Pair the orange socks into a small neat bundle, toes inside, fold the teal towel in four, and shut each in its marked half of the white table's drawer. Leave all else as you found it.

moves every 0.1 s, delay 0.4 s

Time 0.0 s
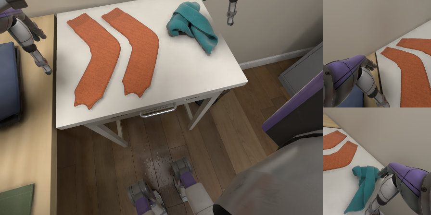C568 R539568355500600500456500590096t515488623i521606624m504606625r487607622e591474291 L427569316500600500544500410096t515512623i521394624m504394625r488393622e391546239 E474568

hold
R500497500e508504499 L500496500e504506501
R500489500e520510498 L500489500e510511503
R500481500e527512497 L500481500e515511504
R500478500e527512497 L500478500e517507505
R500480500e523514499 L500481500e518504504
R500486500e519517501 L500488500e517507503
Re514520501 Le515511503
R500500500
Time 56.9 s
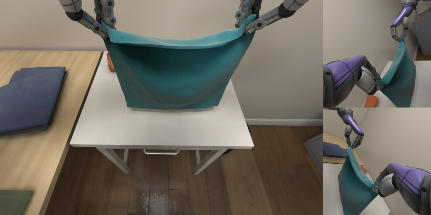C556 R538533317483597520438474574000t519544623i519562626m504556625r487554622e621522254 L476533317517597520438526426000t517468623i521454624m504457624r487453622e385517266 E500556

hold
hold
hold
hold
hold
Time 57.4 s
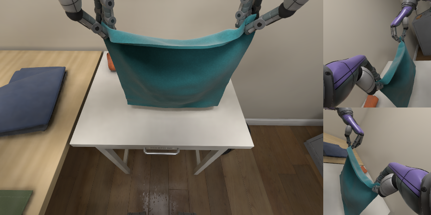C556 R538533317483597520438474574000t519544623i519562626m504556625r487554622e621522254 L476533317517597520438526426000t517468623i521454624m504457624r487453622e385517266 E500556

hold
hold
hold
hold
hold
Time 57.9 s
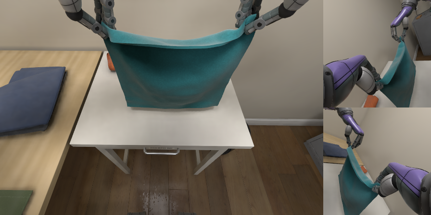C556 R538533317483597520438474574000t519544623i519562626m504556625r487554622e621522254 L476533317517597520438526426000t517468623i521454624m504457624r487453622e385517266 E500556

hold
hold
hold
hold
hold
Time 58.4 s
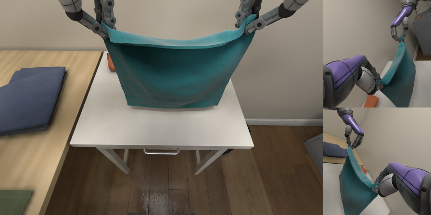C556 R538533317483597520438474574000t519544623i519562626m504556625r487554622e621522254 L476533317517597520438526426000t517468623i521454624m504457624r487453622e385517266 E500556

hold
hold
hold
R501514512 L499514512
R502528525 L498527525
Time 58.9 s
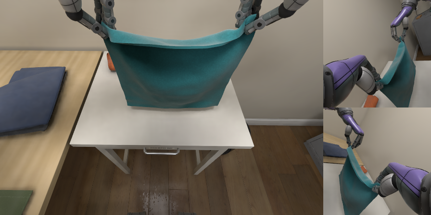C556 R538533317483597520438474574000t519544623i519562626m504556625r487554622e621522254 L476533317517597520438526426000t517468623i521454624m504457624r487453622e385517266 E500556

R502532535499501500500 L498531534
R502529539500502500500 L499529539500499500500
R501526542501502500500t501529484 L499527542500497500500
R501525544500503500500e488509523 L500525544501497500500e512510517
R500526545e486508524 L500526546e515509519
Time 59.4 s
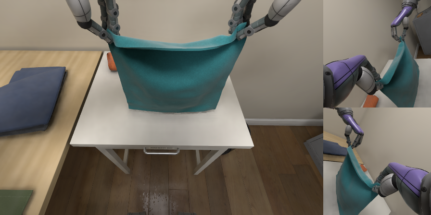C556 R539541324483597520438474574000t519544623i519562626m504556624r487554622e620524255 L475541324517597520438526426000t517468623i521454624m504457624r487453622e385520267 E500556

R500527545 L500527546e515511518
R501528543 L500528543e517513518
R501529541 L500529541500499500500e518512518
R500529538500500499500 L500529537499499501500
R500529535499500498500 L500529535498500502500
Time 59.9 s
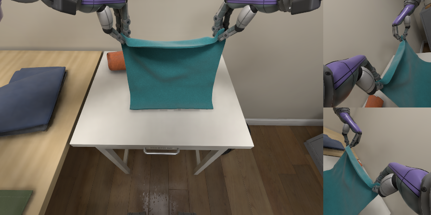C556 R539555347484597519440475576000t519544623i519562626m504556625r487554622e614530267 L475555347516597520440526424000t517468623i521454624m504457624r487453622e391527276 E500556

R500528533498501498500 L501528534498500502500
R500527531498501498500 L501527531
R500517519 L500517518500500501500
hold
L500499500
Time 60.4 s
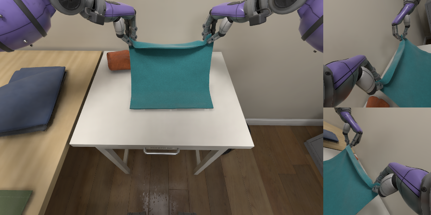C556 R539571367485597518440477577000t519544623i519562626m504556624r487554622e604536279 L475571368514598517439522424000t517468623i521454624m504457624r487453622e401533286 E500556

hold
hold
hold
hold
hold
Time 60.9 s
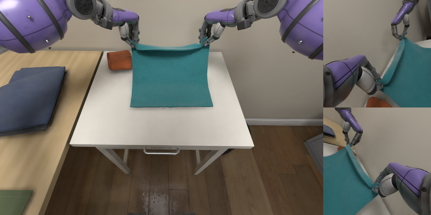C556 R539577374487598516440479577000t519544623i519562626m504556624r487554622e598539285 L475577374513598516439521424000t517468623i521454624m504457624r487453622e407536290 E500556

hold
R500504482500498500500 L500504481496500503500
R501508464501497500500e524500477 L501508462493501506500e486494491
R501511455501496501500 L502510453493501506500e484493489
R501513455500497501500 L502512454493501505500
R500516456 L501515456
R500519455 L500519455
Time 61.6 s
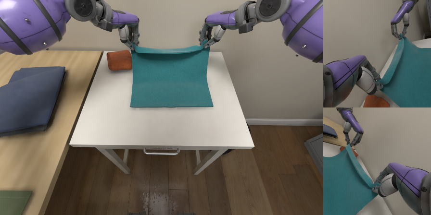C556 R539578369487598517439479576000t519544623i519562626m504556624r487554622e600540282 L475578368510599513439516423000t517468623i521454624m504457624r487453622e406536289 E500556

R500519459 L500519459
R500523462 L501523462
R500526472500499500500 L501525471
R501528480 L500527480
R500528489 L500526490e498507496
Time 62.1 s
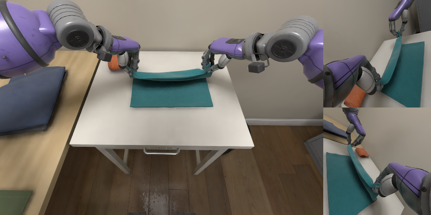C556 R539586345486597518437477574000t519544623i519562626m504556624r487554622e613541267 L475586344505600506437508423000t517468623i521454624m504457624r487453622e397536281 E500556

R500525497499500500500 L500522497e502506500
R500516501 L500513501
hold
hold
hold
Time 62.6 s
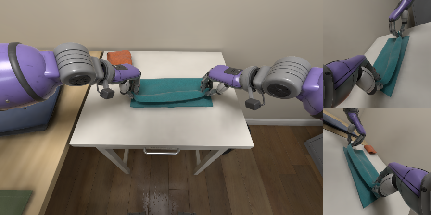C556 R540599334485597518436477573000t519544623i519562626m504556624r487554622e617544258 L476598333505600506437507423000t517468623i521454624m504457624r487453622e392542275 E500556

hold
Lt498491497i499503498m500493500r501493500
Lt492523501i499494502m500493501
Li499494502m500493501r501493500
Li500493501m500493500r501493500
Lt498509500i500494502m500493500r500493499
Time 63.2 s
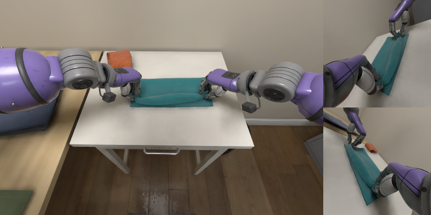C556 R540603334485597517436478574000t519544623i519562626m504556624r487554622e616546259 L476602333505600506437507423000t517468623i521454624m504457624r487453622e393544275 E500556

Lt500503500i500493502m500492501r500493499
Lm500493501r500492500
Lt500499499i500493501r499491501
Li500493501r499490501
Lr499490500
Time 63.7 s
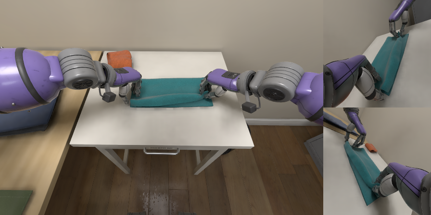C556 R540603334485597517436478574000t519544623i519562626m504556624r487554622e616546259 L476602333505600506437507423032t509492625i520445627m504444624r489441621e393544275 E500556

Li500493501r500491500
Li501493501
Rt497508497i501495498m500506501r500507499 Li501493501r500497500
Rt493483502i501507500r501507499 Li500493500
Rt492479503r501507499 Li500493500
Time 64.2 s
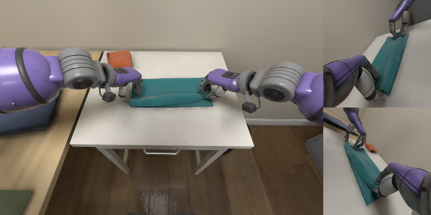C556 R540603334485597517436478574000t519544623i519562626m504556624r487554622e616546259 L476602333505600506437507423038t509491624i520438628m504438625r488426622e393544275 E500556

Rt494479502i500509500r501509500 Li500493500
Rt496480499i500510500r500510501
Rt497483498i500510500r499510501 Li500493500
Ri501511500r499510501 Li500493500
Rt499495499r499508500
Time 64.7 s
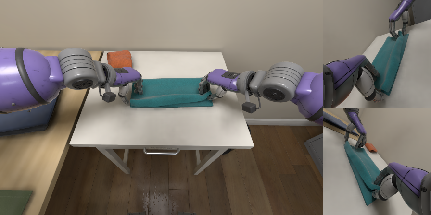C556 R540603334485597517436478574022t512528626i520568626m504562625r488562621e616546259 L476602333505600506437507423041t509491624i520431629m504438625r488422622e393544275 E500556

Ri500505500r500505500 Li501493500
Ri500502500 Li501493500
Li500493500
Li500493499
Li500493499
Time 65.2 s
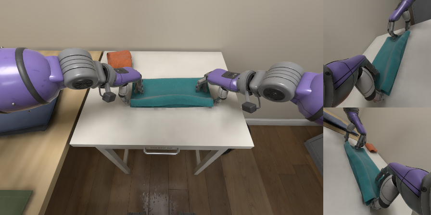C556 R540603334485597517436478574048t509510624i521583626m504562625r487577622e616546259 L476602333505600506437507423044t509491624i520426629m504438625r488422622e393544275 E500556

R500499500 L499497500t506495501i501478496m500484500r500499500
R503491499 L496483498i501484496m500482500
R506482498 L495470497500501500500i500493496r500499500
R508478498 L507474499500507501500t501498500i500503498
R509478499 L523485503499512502500i500508499
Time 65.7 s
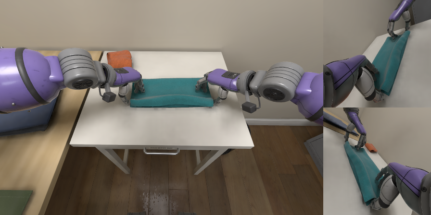C556 R540603334485597517436478574049t509509624i521584626m504562625r488578622e616546259 L476602333505600505437507423048t510491624i521419629m504438625r488422622e393544275 E500556

R510482501500502500500 L536495506498516502500i500512500
R513485502499505500500 L543499507499518502500t500498500i500501500m500501500e532498531
R515487503499507500500 L545501507499518502500t501491499i500501500m500503500e535498530
R517489504499508500500 L544502507499517502500t500501500i500504500m499500500e536499527
R518491506498509499500 L545502507499518502500t500497500i500505500m500501500
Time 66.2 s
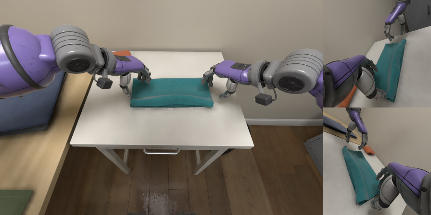C556 R543593333486597517436478574049t509509624i521584626m504562625r488578622e618541256 L481591333504600504428506431054t515486624i521412625m504420625r488421622e394539278 E500556

R519492507498510499500 L545501507500518502500t499505500i500504500m500499500
R519491507499510499500 L545501507500518501500i500502500m500499500
R519491506499510499500 L545502507499519501500t500503500
R519491506499509499500 L545502507499519502500
R519492506499509499500 L545502507500517502500
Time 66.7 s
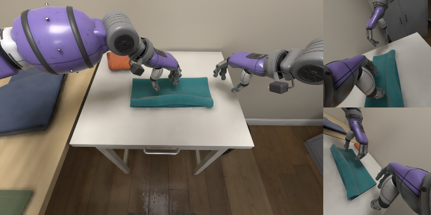C556 R552587335489598516447480583049t509509624i521584626m504562625r488578622e620538253 L505592337500600501409501459047t515482624i521419625m504422625r488421622e413538293 E500556

R518492506498509500500 L541508506500514501500e551503506
R518492506498509500500 L536515506500510501500
R519491506499510499500 L529522505500505501500
R519491506499510499500 L521526504501502500500
R518491507499509499500 L512524503
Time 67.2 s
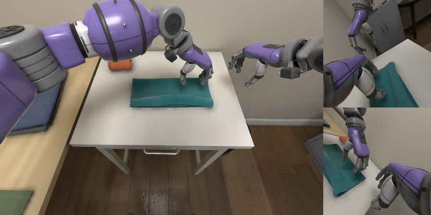C556 R562582339493598516463483591049t509509624i521584626m504562625r488578622e621536250 L529593340497600500400497492050t515486624i521420625m504421625r488421622e441541302 E500556

R516493506499508499500e500495501 L505519501
R510495504499506499500 L501511500
R504498501
hold
hold
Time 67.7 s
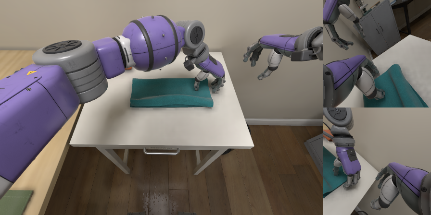C556 R573578342497599514479485597049t509509624i521584626m504562625r488578622e622534249 L541605342496600500400496499050t515486624i521420625m504421625r488421622e460546301 E500556

hold
Lt500498501
Lt500497501
R499501501
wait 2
Lt500497500
hold
